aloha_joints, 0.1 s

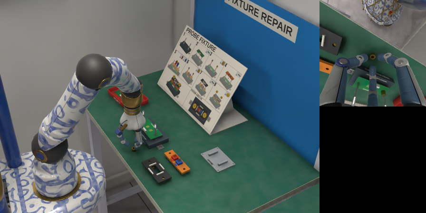R joints 44 28 71 132 -38 45 -45, 366 100 41, -1 1 -100, -14 99 1, 28, tips 0 -22 146, 19 11 147, -19 11 146. Torso joints 499. Base. Camera -8 -1093 1131, 30 75 -60, 93 -37 0
[0.763, 0.483, 1.238, 2.310, -0.658, 0.784, -0.777, 0.20, 0.000, -0.022, 0.146, 0.019, 0.011, 0.147, -0.019, 0.011, 0.146, 0.499, 0.000, 0.000, 0.000]

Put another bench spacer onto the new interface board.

[0.728, 0.499, 1.197, 2.316, -0.688, 0.762, -0.754, 0.20, 0.000, -0.022, 0.146, 0.020, 0.011, 0.147, -0.020, 0.012, 0.146, 0.499, 0.000, 0.000, 0.000]
